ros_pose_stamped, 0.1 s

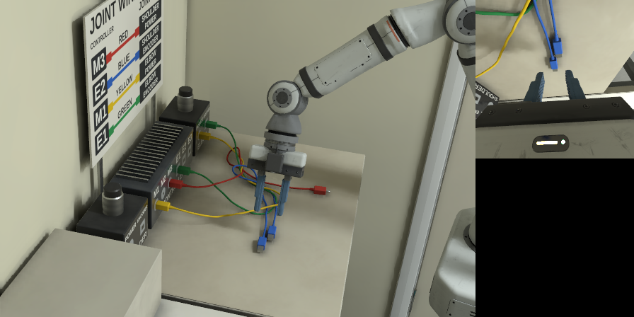R 508 289 76, -8 42 -90, -98 -20 0, 36. Camera 103 1393 868, 35 -79 -50, -90 -43 6
pose: {position: {x: 0.5079, y: 0.2888, z: 0.0759}, orientation: {x: -0.755, y: 0.618, z: 0.169, w: 0.139}}
gripper: {position: 0.0357}

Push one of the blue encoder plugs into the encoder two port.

pose: {position: {x: 0.5080, y: 0.2900, z: 0.0738}, orientation: {x: -0.759, y: 0.615, z: 0.167, w: 0.135}}
gripper: {position: 0.0287}
